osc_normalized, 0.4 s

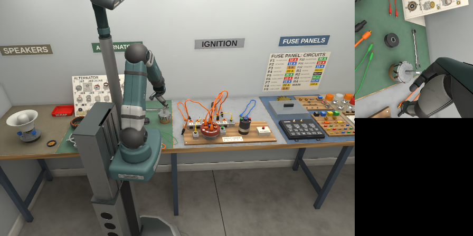R 110 500 1064, 47 3 -88, -56 78 -27, 13, tips 15 27 124, 15 66 125, 6 44 74. Base. Camera 358 -779 1895, -11 81 -58, 99 12 -2

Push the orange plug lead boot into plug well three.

[-0.009, 0.002, -0.002, 0.000, 0.000, 0.000, 0.74, 0.000, 0.000, 0.000, 0.000, 0.000, 0.000, 0.000, 0.000, 0.000, -0.044, 0.001, -0.036]
